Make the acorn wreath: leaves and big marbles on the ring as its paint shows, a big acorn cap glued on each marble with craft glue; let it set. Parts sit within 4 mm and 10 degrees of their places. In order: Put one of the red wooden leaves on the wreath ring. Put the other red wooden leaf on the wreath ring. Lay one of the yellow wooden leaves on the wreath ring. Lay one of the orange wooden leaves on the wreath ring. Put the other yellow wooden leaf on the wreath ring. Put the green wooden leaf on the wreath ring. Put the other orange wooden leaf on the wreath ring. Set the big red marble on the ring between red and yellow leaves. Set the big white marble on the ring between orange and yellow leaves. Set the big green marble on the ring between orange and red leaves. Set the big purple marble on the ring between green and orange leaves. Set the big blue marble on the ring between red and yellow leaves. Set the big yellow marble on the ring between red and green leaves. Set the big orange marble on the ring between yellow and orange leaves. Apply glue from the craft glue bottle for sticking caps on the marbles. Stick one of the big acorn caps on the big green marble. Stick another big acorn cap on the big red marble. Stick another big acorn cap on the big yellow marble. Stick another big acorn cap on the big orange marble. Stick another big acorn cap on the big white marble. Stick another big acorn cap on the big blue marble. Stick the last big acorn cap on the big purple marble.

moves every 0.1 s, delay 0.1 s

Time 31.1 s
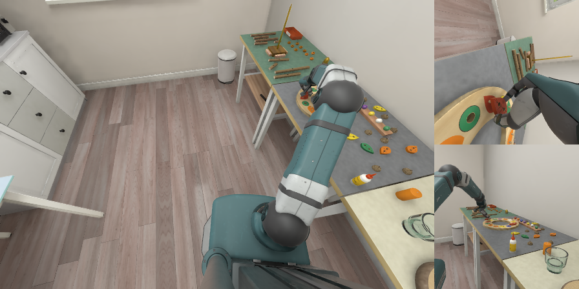C558 R631644432556583507474510596021t514521624i515569626m506545563e577566326

R500500500t501505499i500495499m500500502
Rm500500503
hold
R500502499501501500500
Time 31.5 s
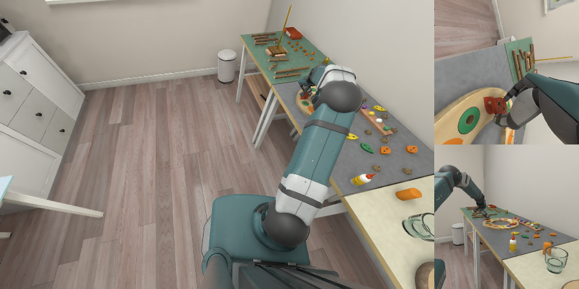C558 R631644432556582507474509596022t515520624i515569626m506545565e577567326

R500505499502502501500
R501506499
R501506500
R500506500
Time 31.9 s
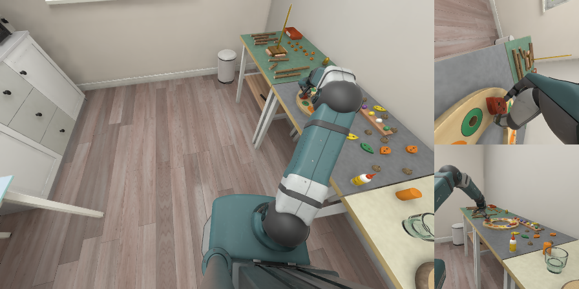C558 R631646432556583507476507597022t515520624i515569626m507545566e577567326

R500505500
R500503500
hold
hold
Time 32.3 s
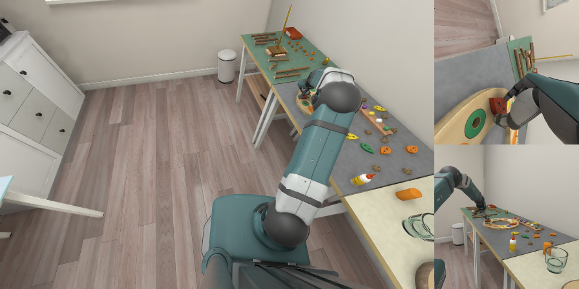C558 R631648432556583507476507597022t515520624i515569626m507545566e577567327

hold
R500500500t500503500i501497500
R500501500t500501500i500499500
Rt500498500i500502500
R500501500t500496500i500504500
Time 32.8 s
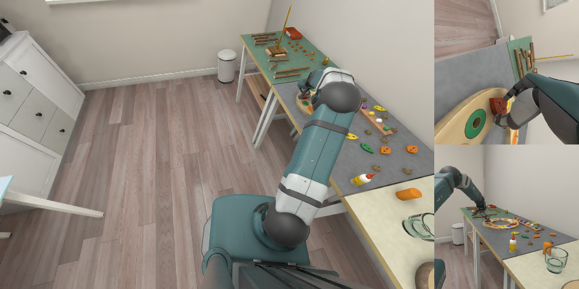C558 R631648432556583507476507597023t515520624i515570626m507545566e577568327

Rt500492500i500510500m500499502
Rt500494500i500508499m500499505
Rt500498500m500500506
Ri500501500m500500505
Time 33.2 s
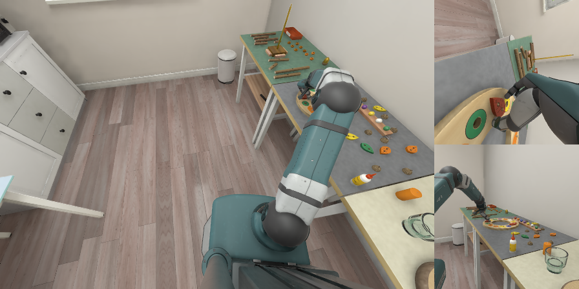C558 R631648432556583507476507597033t515513624i515579625m507544569e578568327

R500499500m500500504
R499493498
R498485496i500499500
R495477489
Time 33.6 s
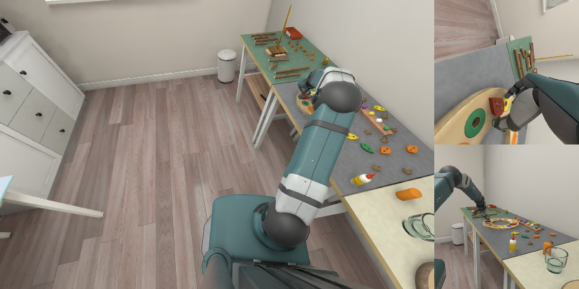C558 R631647432556583507476507597032t515514624i515579626m506544574e577567326

R491473482
R488470475
R486469472
R487472473
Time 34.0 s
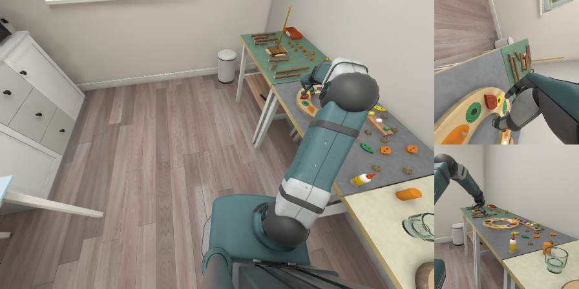C558 R627635424556583508476507597032t515514624i515579626m506544574e574557320

R489477476
R492484483
R495489489
R498495495
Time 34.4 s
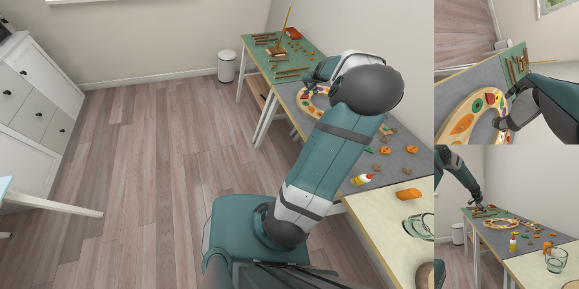C558 R623626415556583508476507597032t515514624i515579626m506544574e569547310

R499499498
hold
hold
B500500505
B500500519
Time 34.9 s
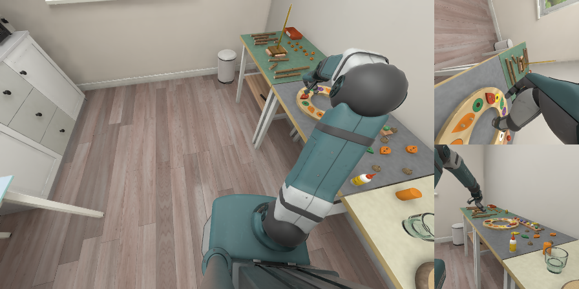C558 R622626414556583508476507597032t515514624i515579626m506544574e569546309

B500500538
R499500500 B500500553
R499500500 B500500557
B500500550
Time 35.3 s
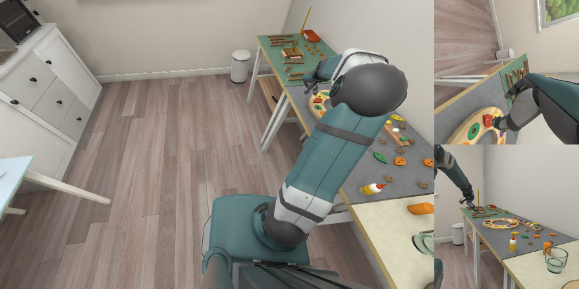C558 R622626414555583508476507597032t515514624i515579626m506544574e570546308

B500500535
B501500516
R502500500 B505500502
R501500500 B514500498
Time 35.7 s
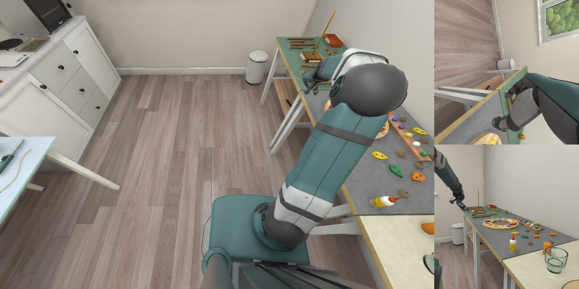C558 R622626414556583508476507597032t515514624i515579626m506544574e569546309

B524500498
B534500499
B542500499
B550500499
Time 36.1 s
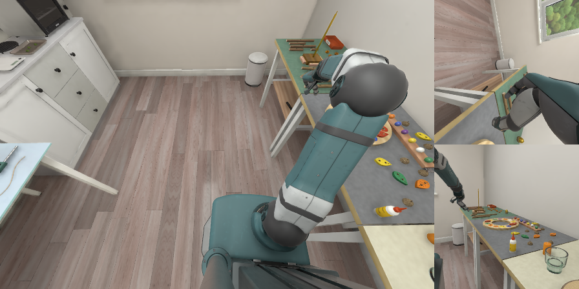C558 R622626414556583508476507597032t515514624i515579626m506544574e569546307

B556500499
B562500499
B567500500
B571500500
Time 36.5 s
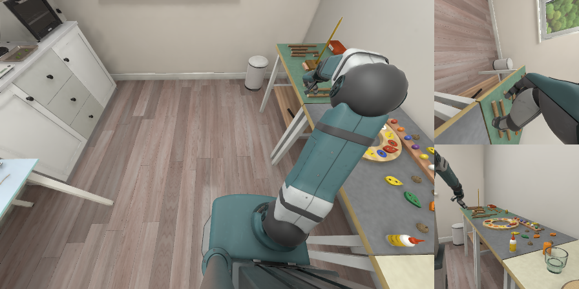C558 R622626414556583508476507597032t515514624i515579626m506544574e568546305

B572500499
B573500499
B572500499
B571500499
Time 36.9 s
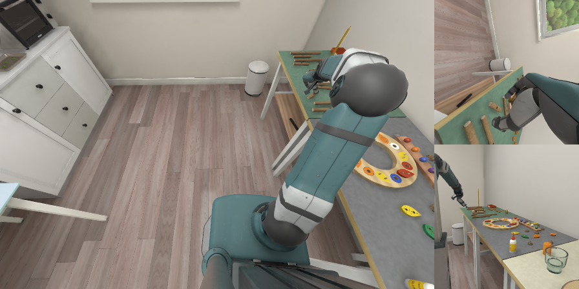C558 R622626414556583508476507597032t515514624i515579626m506544574e568546305

B567500499
B562500499
B556500499
B550500499
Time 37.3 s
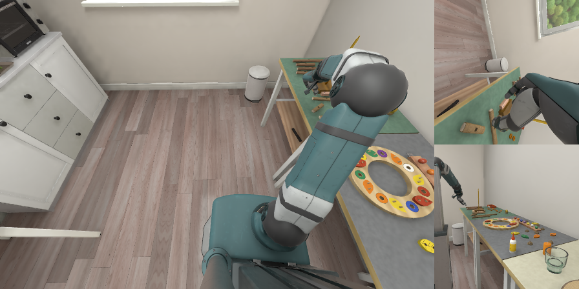C558 R622626414555583507476507597032t515514624i515579626m506544574e569546305

B542500500
B533500500
B524500500
B515500500
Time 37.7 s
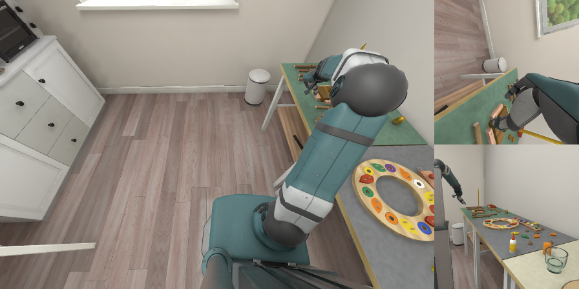C558 R622626414555583507476507597032t515514624i515579626m506544574e569546307

B506500499
B500500495
B499500488
B500500479
